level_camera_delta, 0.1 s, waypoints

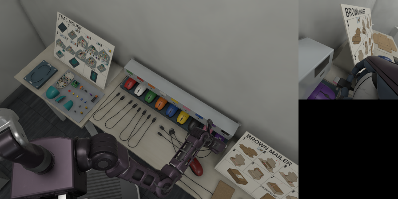R 361 1151 322, 22 91 34, 82 1 -57, 5, tips 17 25 90, 16 49 91, 6 37 54, -8 34 48, -16 29 49. Base. Camera 1293, 2 90 43, 100 -2 0

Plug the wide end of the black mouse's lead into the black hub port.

R515507513500502499495t499513494i502487492m500500501r500499501l501500500 B500500500
